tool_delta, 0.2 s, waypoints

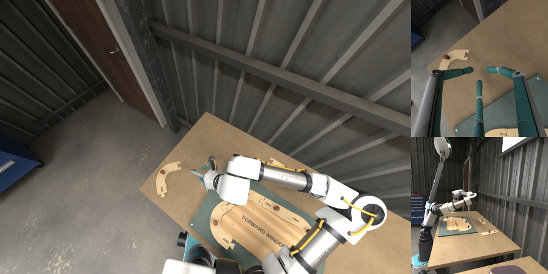R -33 676 174, -40 83 39, 87 48 -11, 34, tips 0 -24 200, 20 12 200, -20 12 200. Base. Camera 1634, 0 88 48, 100 0 0

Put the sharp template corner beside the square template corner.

R469386583453488574501t500500500i500500500m500500500 B500500500
